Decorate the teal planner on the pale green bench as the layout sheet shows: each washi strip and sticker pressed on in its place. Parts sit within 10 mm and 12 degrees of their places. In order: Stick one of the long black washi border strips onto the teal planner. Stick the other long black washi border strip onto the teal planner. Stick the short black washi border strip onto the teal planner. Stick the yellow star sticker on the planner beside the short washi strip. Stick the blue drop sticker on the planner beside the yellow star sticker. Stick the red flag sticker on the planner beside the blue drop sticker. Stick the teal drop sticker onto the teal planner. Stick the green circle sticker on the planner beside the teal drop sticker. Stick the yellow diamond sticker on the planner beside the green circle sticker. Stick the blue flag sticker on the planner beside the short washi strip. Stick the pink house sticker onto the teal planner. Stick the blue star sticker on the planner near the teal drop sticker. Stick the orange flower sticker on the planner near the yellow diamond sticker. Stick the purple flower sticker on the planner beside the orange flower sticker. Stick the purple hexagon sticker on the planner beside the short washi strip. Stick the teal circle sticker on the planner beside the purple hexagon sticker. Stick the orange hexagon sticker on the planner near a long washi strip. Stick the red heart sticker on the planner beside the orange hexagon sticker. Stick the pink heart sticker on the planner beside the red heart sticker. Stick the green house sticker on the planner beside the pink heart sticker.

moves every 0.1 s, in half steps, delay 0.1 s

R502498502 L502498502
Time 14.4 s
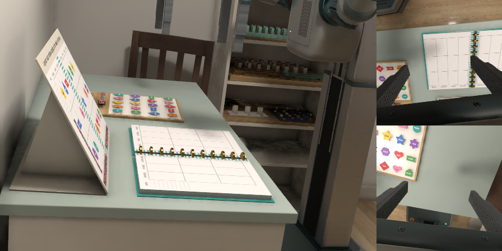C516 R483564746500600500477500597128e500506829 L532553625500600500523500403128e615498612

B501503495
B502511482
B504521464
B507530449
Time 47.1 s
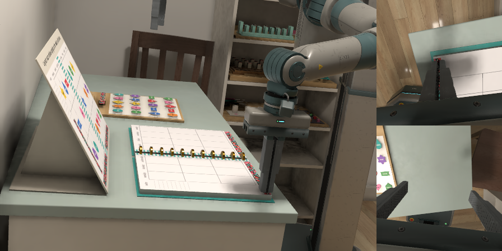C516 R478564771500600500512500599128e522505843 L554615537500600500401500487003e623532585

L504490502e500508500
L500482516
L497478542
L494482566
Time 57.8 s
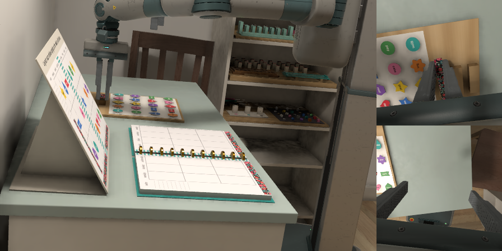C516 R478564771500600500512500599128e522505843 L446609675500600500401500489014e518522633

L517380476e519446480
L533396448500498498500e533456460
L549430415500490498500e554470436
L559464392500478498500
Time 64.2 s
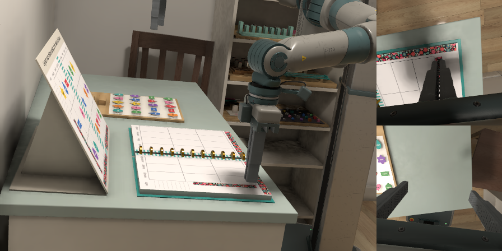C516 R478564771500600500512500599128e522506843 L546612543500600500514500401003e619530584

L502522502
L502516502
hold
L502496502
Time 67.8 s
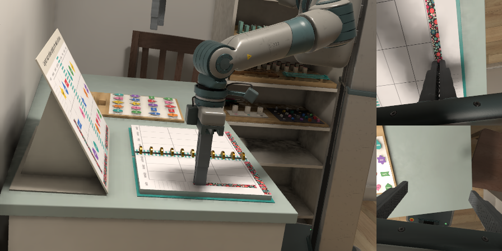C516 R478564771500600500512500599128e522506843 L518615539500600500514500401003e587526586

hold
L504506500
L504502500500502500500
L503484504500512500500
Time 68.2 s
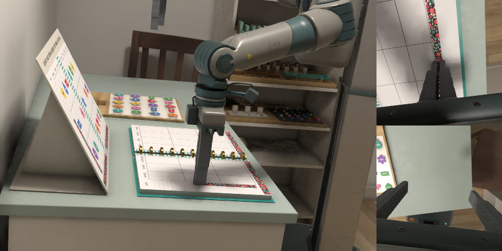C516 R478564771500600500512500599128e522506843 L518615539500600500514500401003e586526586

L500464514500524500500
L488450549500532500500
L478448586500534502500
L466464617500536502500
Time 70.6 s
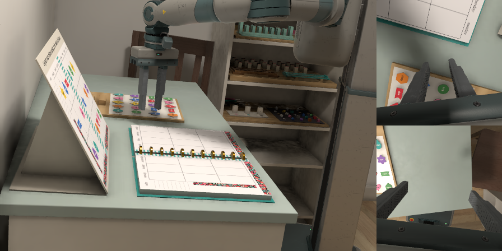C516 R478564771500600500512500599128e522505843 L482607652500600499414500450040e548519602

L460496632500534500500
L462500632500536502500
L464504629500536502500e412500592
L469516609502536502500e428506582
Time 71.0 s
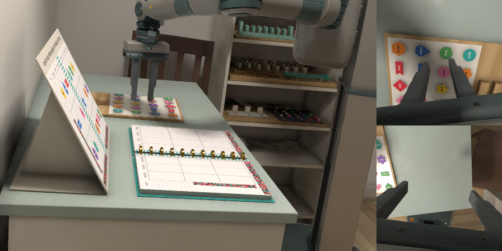C516 R478564771500600500512500599128e522506843 L475607675501600499405500469040e532517616

L476524582502534500500
L489524545502524500500
hold
hold
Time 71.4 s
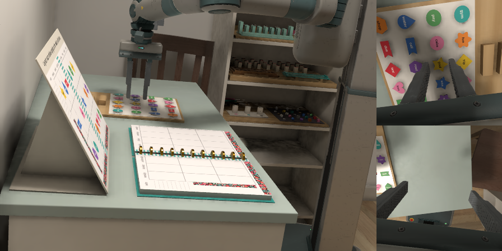C516 R478564771500600500512500599128e522505843 L470611690501600500401501488040e522519627

hold
hold
L502510502
L500522502
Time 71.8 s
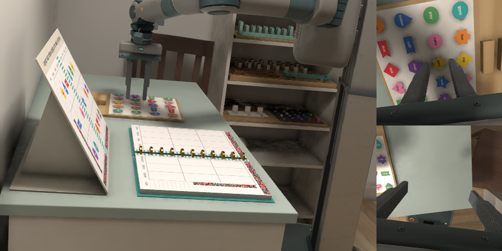C516 R478563771500600500512500599128e522505843 L470611691500600500401500490040e522519627

L502526502
L502520502
L502510502
hold
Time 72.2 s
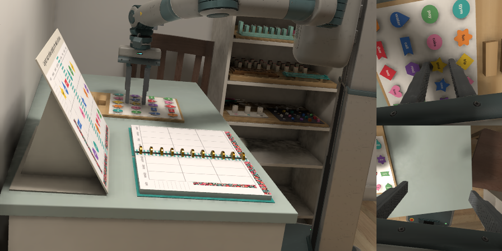C516 R478564771500600500512500599128e522505843 L470615691500600500401500490040e521521628

hold
L502498502500500500488
hold
hold
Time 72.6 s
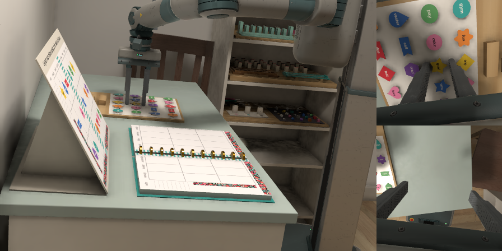C516 R478564771500600500512500599128e522505843 L470616691500600500401500490033e521521628

hold
L504494500
L504476498
L505458489
L511446459
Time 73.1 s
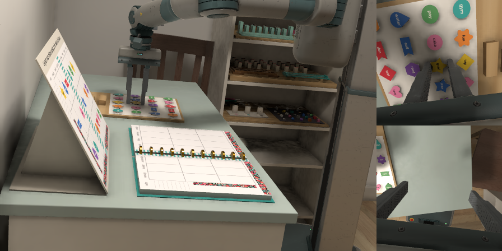C516 R478564771500600500512500599128e522505843 L470614690500600500401500490033e521521628

L517448424e542478449
L523464392500498500500e561484431
L529480379e569494426
L530492373e571504430
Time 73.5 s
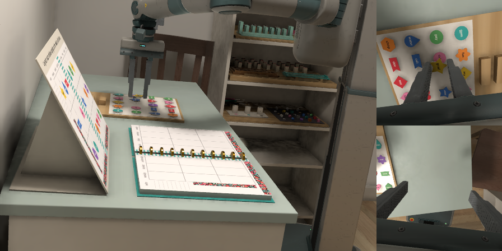C516 R478563771500600500512500599128e522505843 L472606677500600501401500489033e529517619

L530496373e572508434
L530498373e572510440
L528496372e575508443
L528498372498498500500e571508450
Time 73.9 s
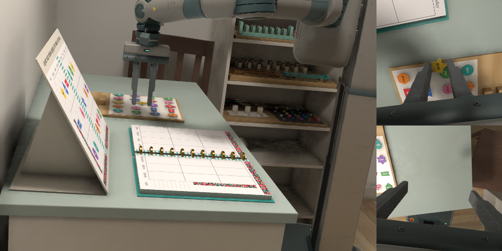C516 R478564771500600500512500599128e522505843 L477606655500600501401500489033e542518606

L528498372e568510456
L530498373e567508460
L530498373
L530496373
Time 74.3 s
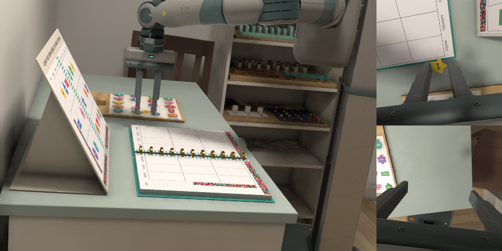C516 R478564771500600500512500599128e522505843 L482606632500600500401500488033e555519598

L530496373
L530498373
L530498373
L528496372
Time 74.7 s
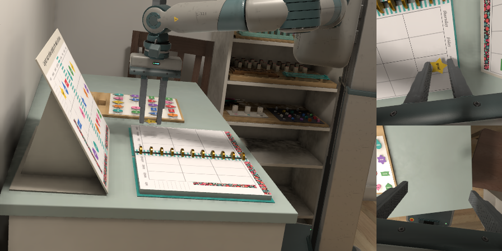C516 R478564771500600500512500599128e522506843 L486606610500600501401500488033e567522592

L528496372498498502500
L530498373
L530498373
L530496373
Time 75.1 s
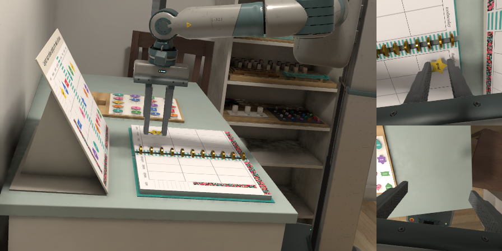C516 R478564771500600500512500599128e522506843 L491606588500600501401500487033e575523589

L528496372
Re498502496 L528496372e490496503
L527498374498498500500
L527504376
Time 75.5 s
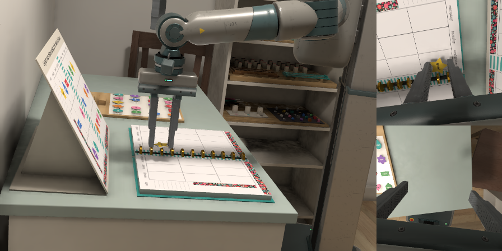C516 R478564771500600500512500599128e522506844 L495606565500600501401500487033e577524588

L526516384
L521530414
L512540447
L505536476
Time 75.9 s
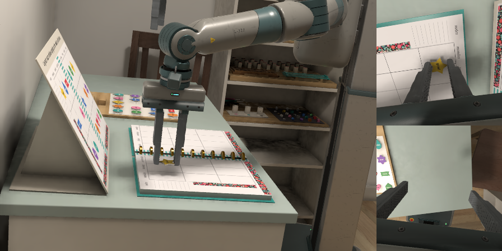C516 R478564771500600500512500599128e522506844 L499610547500600501401500486033e572525590

L503524492
L502510500
hold
hold
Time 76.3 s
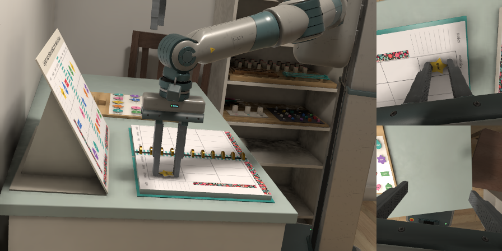C516 R478564771500600500512500599128e522506844 L500615545500600500401500487033e569526591

hold
hold
hold
L503496504
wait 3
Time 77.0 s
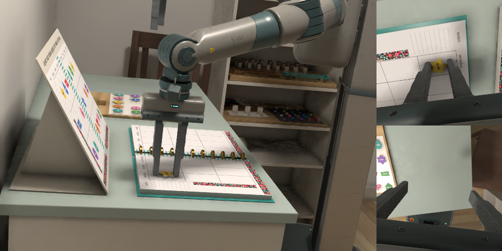C516 R478564771500600500512500599128e522506844 L500615545500600500401500487033e569526591

L502496504500500500510
L502496504500500500508
hold
hold
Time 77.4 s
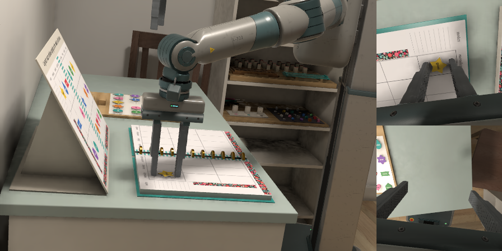C516 R478564771500600500512500599128e522506844 L499615545500600500401500487041e569526591

L504492502
L504484502
L504480502
L502480502
L502484502500500500465
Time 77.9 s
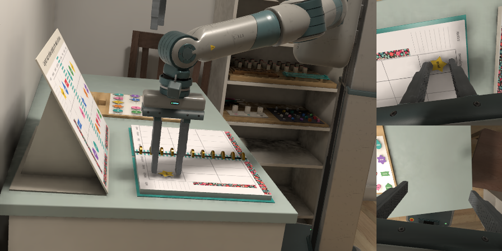C516 R478564771500600500512500599128e522506844 L500613545500600500401500487041e570526591

hold
hold
L504502502
L504508502
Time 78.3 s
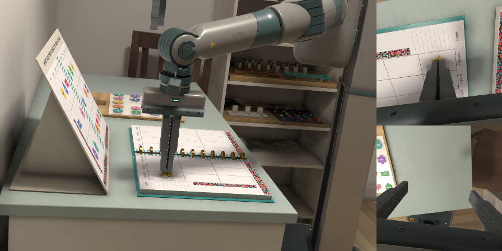C516 R478564771500600500512500599128e522506844 L499612545500600500401500487002e570526591

L504516502
L502514502
L502508502
hold
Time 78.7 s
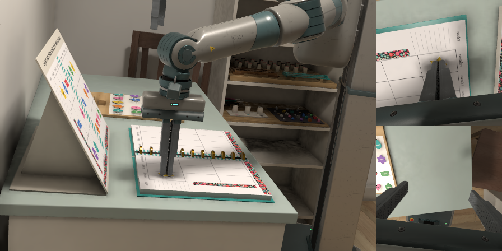C516 R478563771500600500512500599128e522505844 L500614545500600500401500487002e569526591

hold
L501484508
L500466520
L495454554
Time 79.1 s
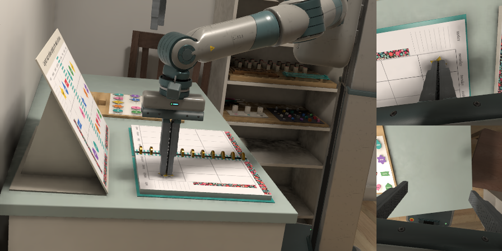C516 R478564771500600500512500599128e522506843 L499613546500600500401500487002e569526591

L495454592
L491468622
L490484634500502500540
L487494637502502500540
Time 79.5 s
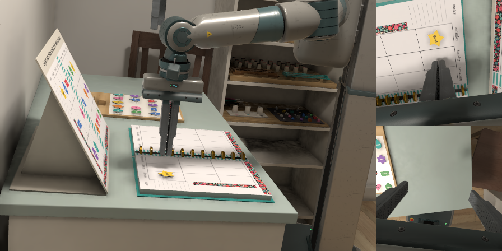C516 R478563771500600500512500599128e522506844 L498607561500600499401500487005e577524588

L487498637502502500525
Re499500494 L489498638e492492503
L489498638
L487498637
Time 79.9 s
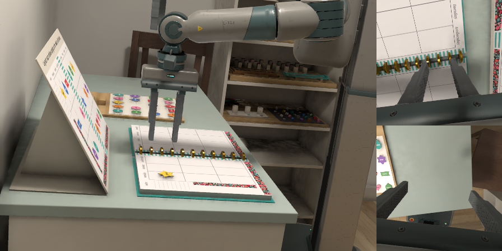C516 R478564771500600500512500599128e522505843 L495607584500600499401500488045e580524587

L487498637
L487500639
L487498639
L487498639502502500500
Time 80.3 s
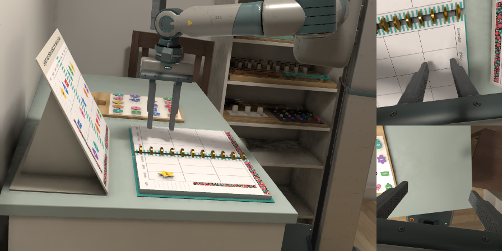C516 R478564771500600500512500599128e522505843 L493607607500600499401500488045e576523589

L487496637e436486527
L489498638
L489496638
L489498638
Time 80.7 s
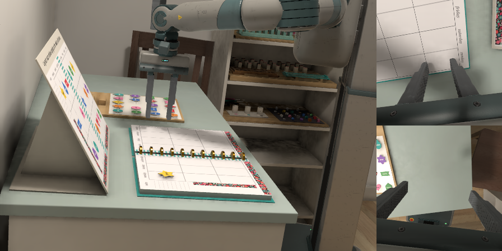C516 R478564771500600500512500599128e522505843 L490607631499600499401499488045e566521592

L487498637
L488500635e409488555
L488504632502502500500
L491514612
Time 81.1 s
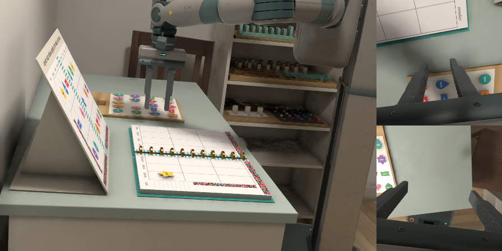C516 R478564771500600500512500599128e522505843 L488607654500600499401500488045e552520599

L494524582
L498522548
hold
hold
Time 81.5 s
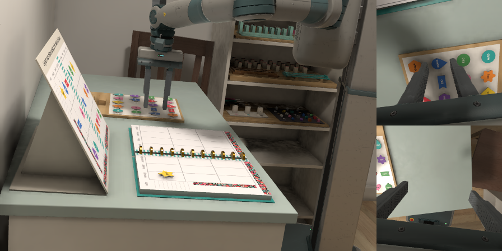C516 R478564771500600500512500599128e522506843 L486611668500600500401500489045e542519607

L502498502500500500500
hold
L502500502
L502510500
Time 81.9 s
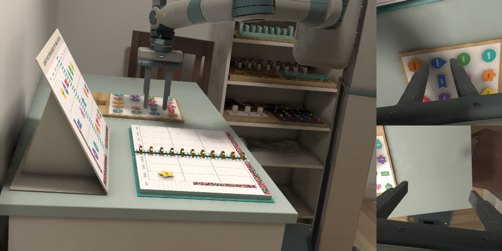C516 R478564771500600500512500599128e522506843 L486611668500600500401500489045e541520607

L502522500
L502526500
L502520502
L502510502
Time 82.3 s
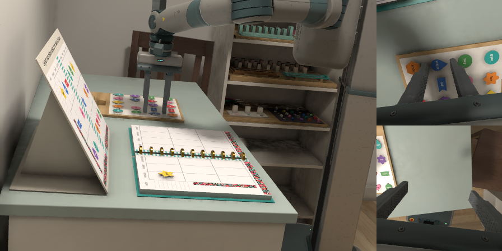C516 R478564771500600500512500599128e522506843 L486615668500600500401500489045e541521608

hold
hold
L502498500500500500485
hold
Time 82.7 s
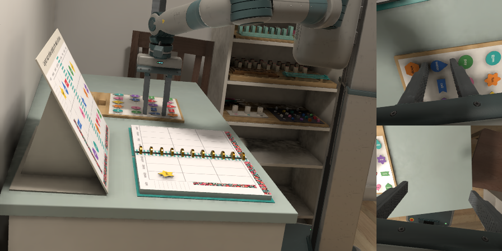C516 R478564771500600500512500599128e522506843 L486616668500600500401500489045e540522608

hold
hold
L502494502
L502478498
L503458490
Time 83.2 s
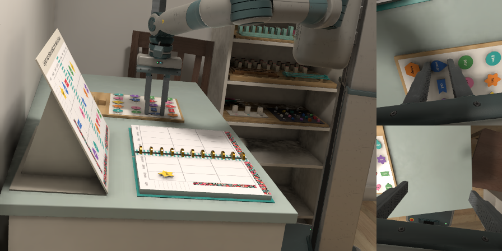C516 R478564771500600500512500599128e522506843 L486616668500600500401500489035e541522608

L507446461
L511448427
L517464395
L516480381500498500500e574500453
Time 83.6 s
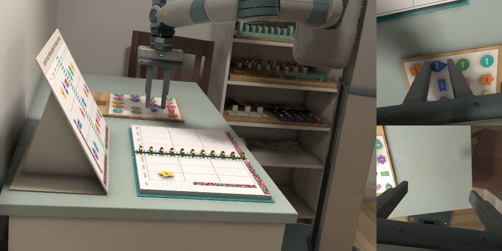C516 R478564771500600500512500599128e522506843 L487608662500600500401500489035e546520604

L517492373e574504457
L515496373e567506464
L517498373
L517496375
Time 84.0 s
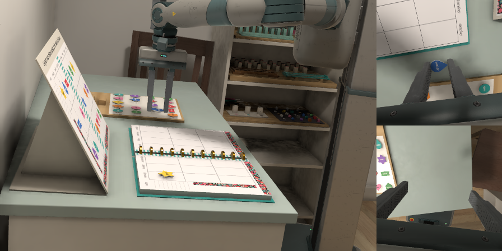C516 R478564771500600500512500599128e522506843 L489606641500600501401500488035e560520595

L517496373
L515496373498498500500
L515498373
L515498373
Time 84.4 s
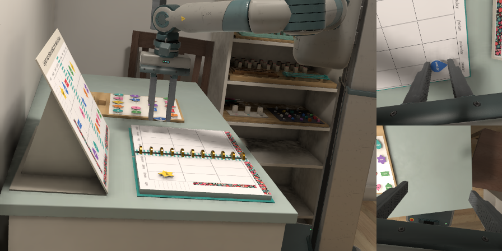C516 R478564771500600500512500599128e522506843 L492606619500600501401500488035e571523590

L517498373
L518498371
L517496373498498502500
L517496373
